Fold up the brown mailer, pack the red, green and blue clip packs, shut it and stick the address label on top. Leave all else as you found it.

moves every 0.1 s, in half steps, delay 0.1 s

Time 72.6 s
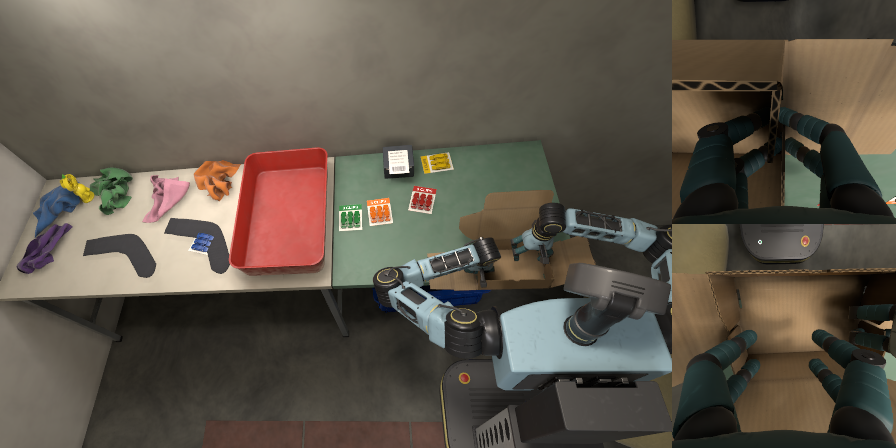C558 R614814401490599501401490505044t519470630i519530630m481530630r481471630e693774371 L572841403503597523400501505000t519499626i519485626m481493626r481507625e498787363

R628434479501500534500r500491501 Lt501492497
R638452483500500532500
R644466487500500532500
R648478490500500530500
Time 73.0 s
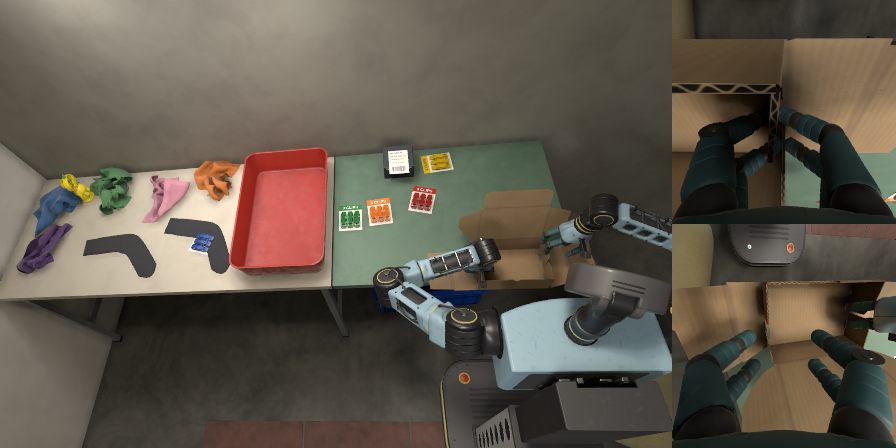C558 R636803398469595501405469505057t519463631i519537631m481537631r481464631e714770352 L572841403502597523400501505000t520498627i519484627m481493626r481507625e498787363

R648496490501500528500
R641520491502500525500
R632550490501500523500
R622574492502500521500
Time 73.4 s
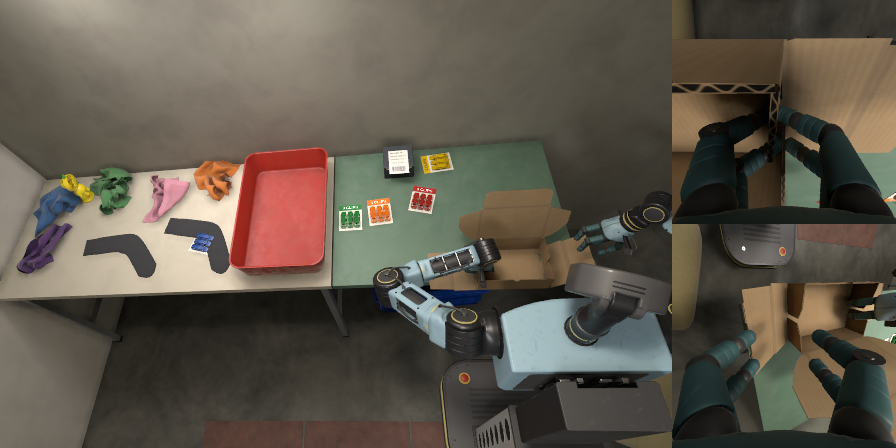C558 R656803397456590502410456504057t519463631i519537631m481537631r481463631e725762328 L572841403502597523400501505000t520498627i519484627m481493626r481507625e498787363

R616592493501500519500
R599588493502500514500
R566562492
R532534493502500504500
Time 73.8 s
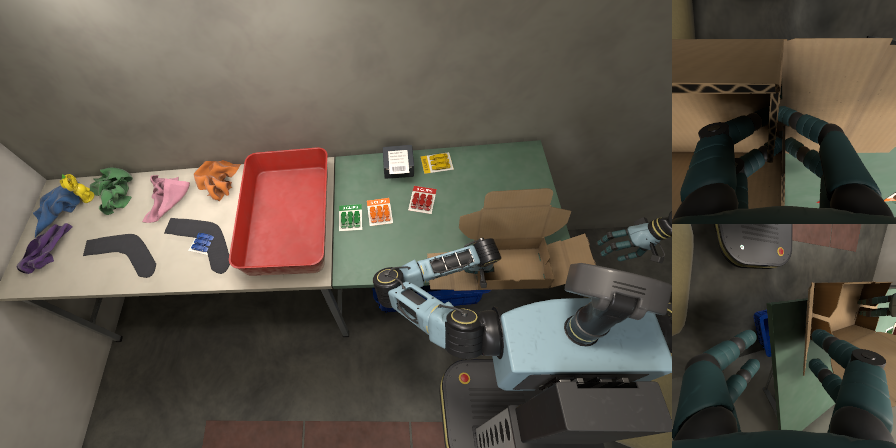C558 R674816396446584502416446504057t519463631i519537631m481537631r481463631e726757319 L572841403502597523400501505000t520498627i519484627m481493626r481507625e498787363

hold
R500504496
hold
R497502497501500497500
R478522498500500489500
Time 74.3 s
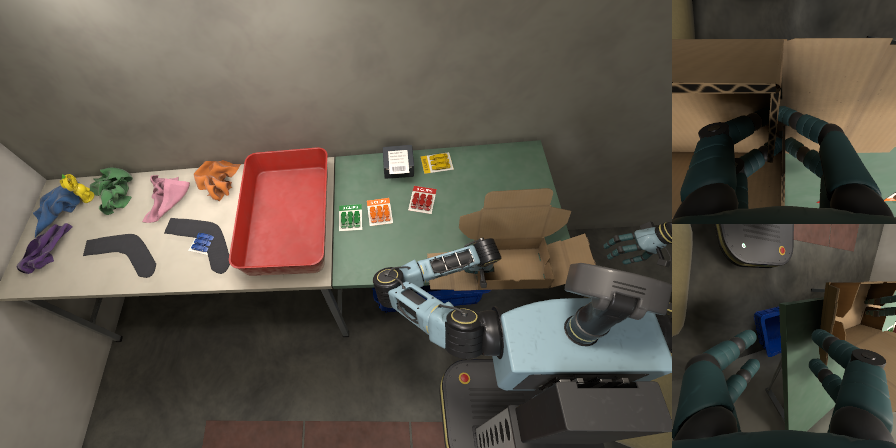C558 R676819396445584502416445504057t519463631i519537631m481537631r481463631e726757319 L572841403502597523400501505000t520498627i519484627m481493626r481507625e498787363

R453546502500498478500
R442552502498498475500
R447538503500498478500
R452510500501500487500
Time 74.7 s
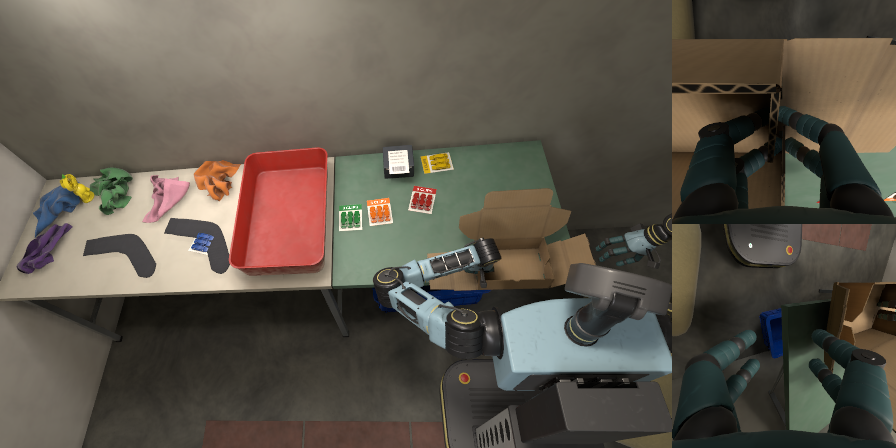C558 R670825396454589501411454504057t519463631i519537631m481537631r481463631e725762324 L572841403502597523400501505000t520498627i519484627m481493626r481507625e498787363

R450482499
R444464500
R437454500e484526554
R431454501e482526560
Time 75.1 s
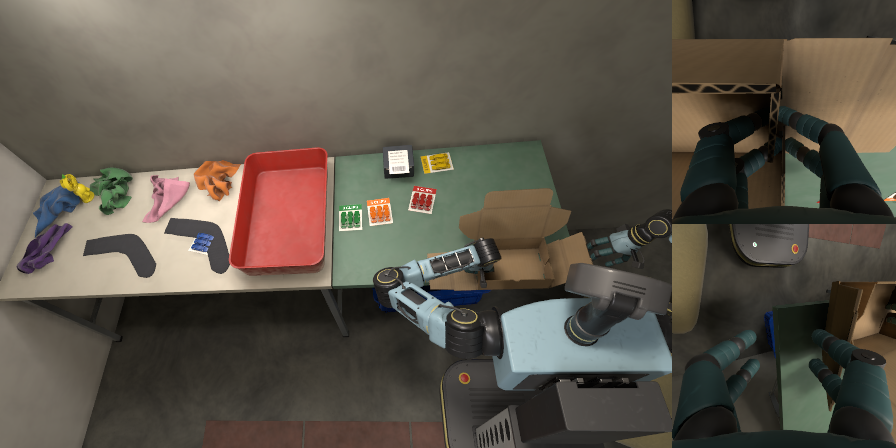C558 R662822397458591501409458504057t519463631i519537631m481537631r481463631e724765328 L572841403502597523400501505000t520498627i519484627m481493626r481507625e498787363

R426458500
R422464500
R420472501
R418480500
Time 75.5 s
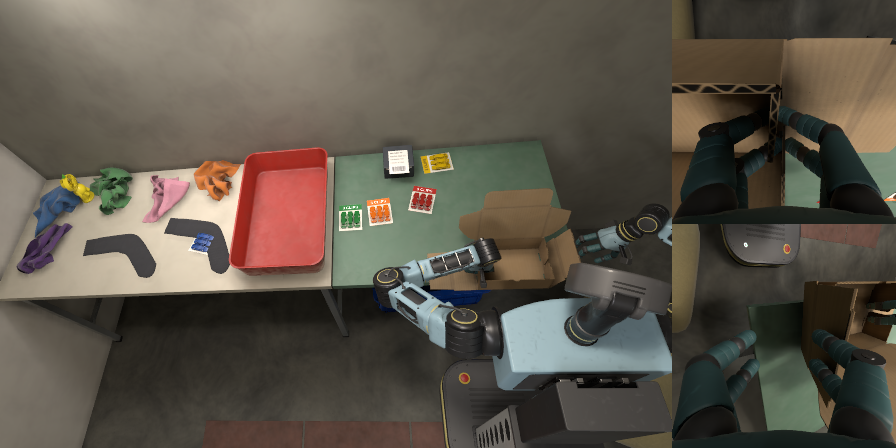C558 R651816397458591501409458504057t519463631i519537631m481537631r481463631e722768335 L572841403502597523400501505000t520498627i519484627m481493626r481507625e498787363

R416488501
R416498501
R420506501i500501501
R424520499
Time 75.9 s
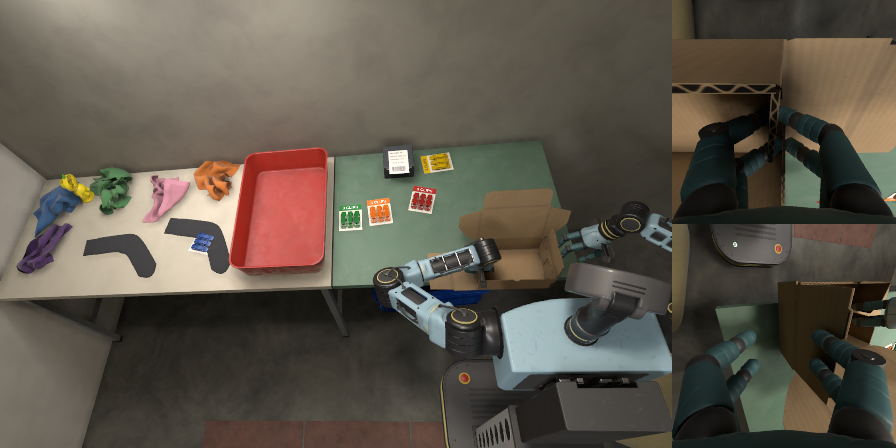C558 R638814398458591501409458504057t519463631i519537631m481537631r481463631e717773345 L572841403502597523400501505000t520498627i519484627m481493626r481507625e498787363

R428532500
R436546498500500496500
R447552498501500491500
R462554498500500480500i500504500
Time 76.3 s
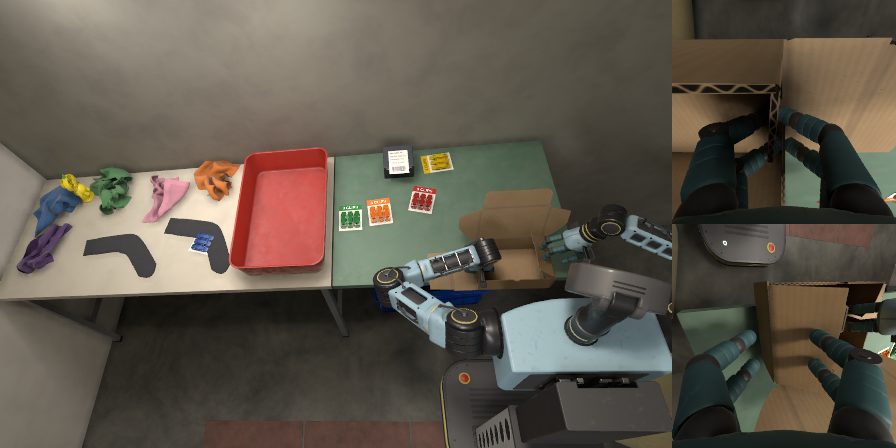C558 R627818398459591501409459504055t519463631i519535631m481536631r481463631e711778352 L572841403502597523400501505000t520498627i519484627m481493626r481507625e498787363

R478548498500500470500i500504500
R488536498500500470500i500504500
hold
hold
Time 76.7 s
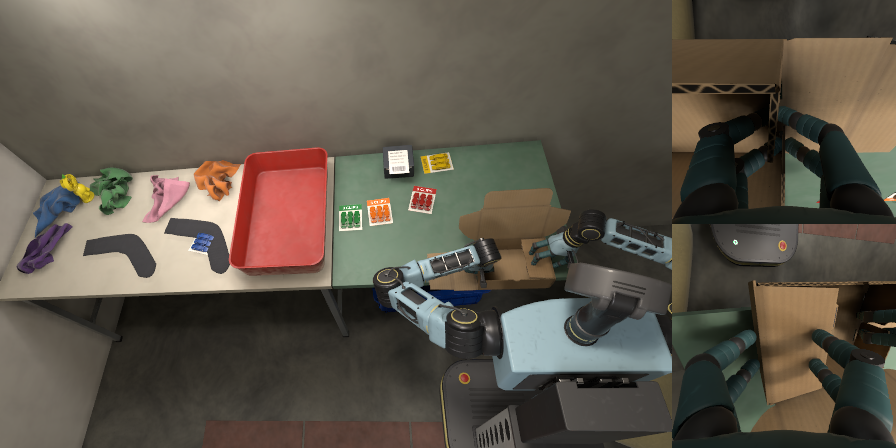C558 R623825398471596501404471504058t519463631i519538631m481537631r481463631e705781358 L572841403502597523400501505000t520498627i519484627m481493626r481507625e498787363

hold
hold
R501516502505500487500t500504501i500498500m500496501r500504500 L498510494
R500530506512500476500t500505500i500496500m500495500r500505500 L498504494
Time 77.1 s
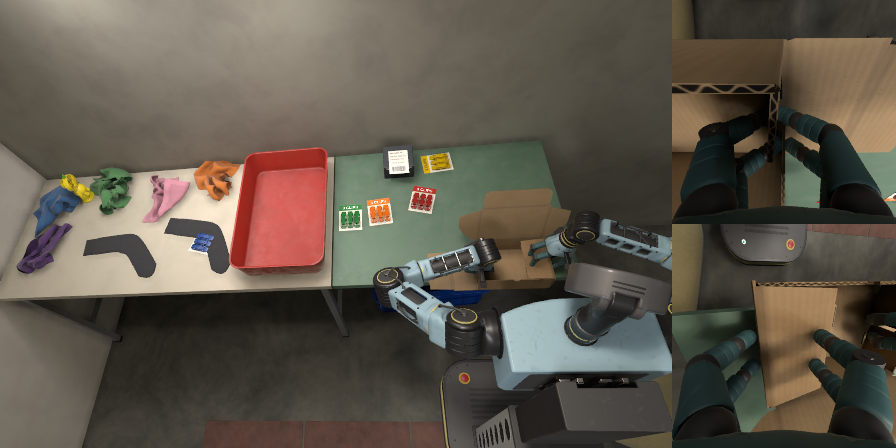C558 R623826398474597501404474503059t519464631i519538631m481537631r481463631e704781359 L572841403502597523400501505000t520498627i519484627m481493626r481507625e498787363

R500542511518502464500t500505500i500495500m500495500r500505500 L498502494
R500544511521502463500t500505500i500495500m500495500r500505500e454502541
R502540510522504465500t500499500i500501500m500501500r500505500
R504534509522504469500t500498500m500502500r500505500
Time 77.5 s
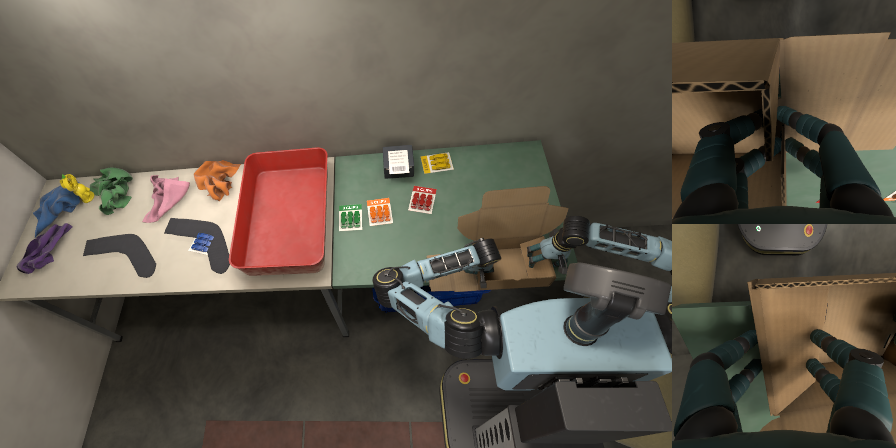C558 R624832400491599510400491502049t519469631i519534631m481532631r481469631e699782364 L572840402502597523400501505000t520498627i519484628m481493626r481507625e498787363

R506528508522504476500t500498500r500505500
R508524508523502482500r500505500
R507522506522502486500r500506500
R509520507522502491500r500506500
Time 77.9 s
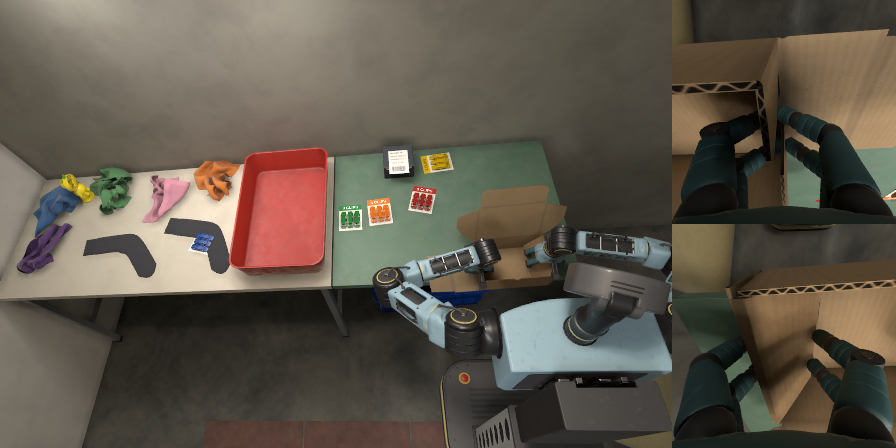C558 R625836403504598522400504504054t519467631i519537631m481534631r481475631e696783366 L572840402502597524400500505000t520498627i519484628m481493626r481507625e498787363

R509516507523502493500r500506500
R509512507521500498500r500506500
R509508505515498505500t500505499i500492499m500492499r500507497
R510504502508494514500t500516496i500475495m500475495r500521491
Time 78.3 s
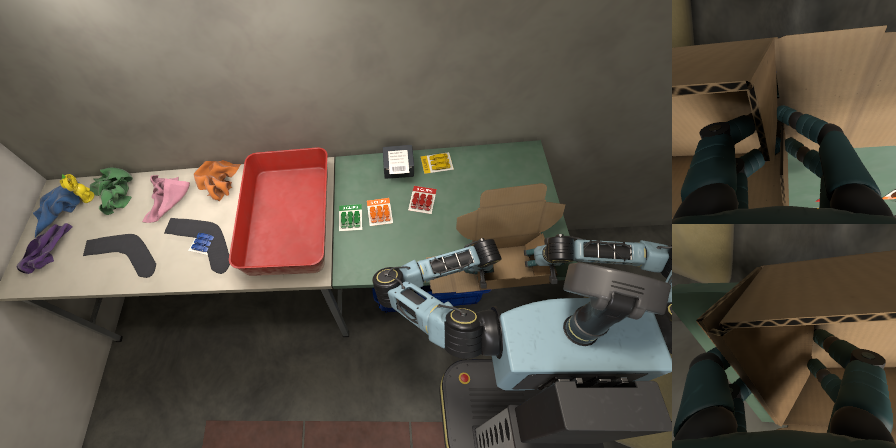C558 R626838404508594533400506505054t519467631i519538631m481535631r481481631e697783364 L572840402502597524400500505000t520498627i519484628m481493626r481507625e498787363

R512502502504494520500t500525492i500462488m500462487r500532482
R513500499503492523500t500522492i500464486m500464485r500532481
R509500496502492521500t500517494i500473487m500470485r500530482
R507498497501492519500t500513496i500480490m500473486r500530482
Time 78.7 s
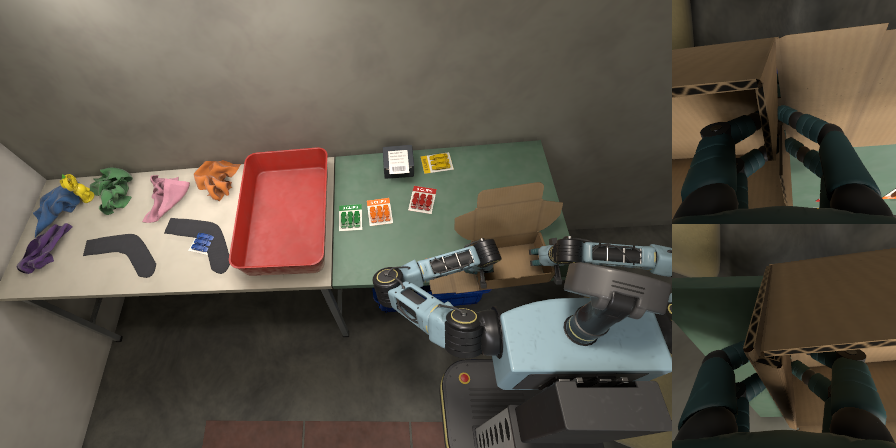C558 R628838405497593536400496502004t519489625i519510625m481513627r481494626e703782359 L572840402502597524400500505000t520499627i519485628m481493626r481507625e498787363

R506498498501492519500m500473485
R506498498501492517500i500478489m500472484
R503500497501492517500i500477487m500470482r500529480
R503500497502494514500i500476486
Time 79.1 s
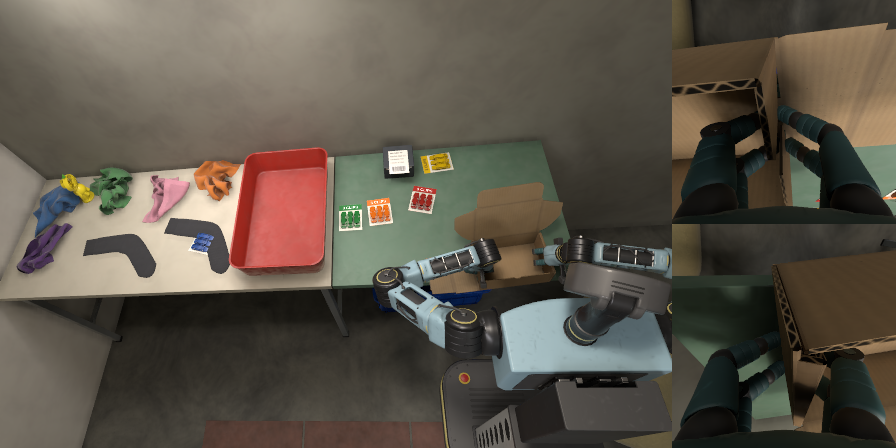C558 R629838405486592536401486498004t519492626i519512627m481515629r481496627e708781355 L572840402502597524400501505000t520499627i519485628m481493626r481507625e498787363

R503500497500496511500m500469481
R503500497501496508500
Ri500475485
Rt500509496r500528481
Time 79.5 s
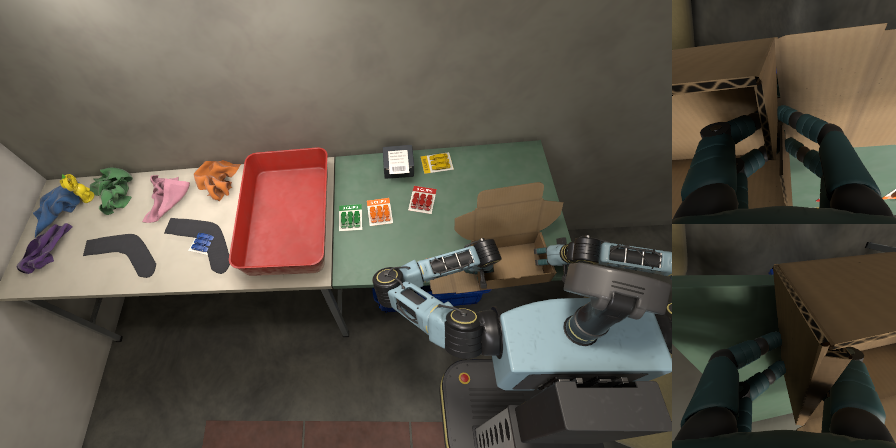C558 R629837405479591536402480496004t519492626i519512627m481515629r481496627e710780352 L572840402502597524400501505000t520499627i519485628m481493626r481507625e498787363

hold
hold
R498502496504504488500t500504499i500483491m500477488r500522487
R497502497510510476500t500501500i500489494m500482491r500517491
R494502496515512468500t500498502i500493497m500486494r500513494
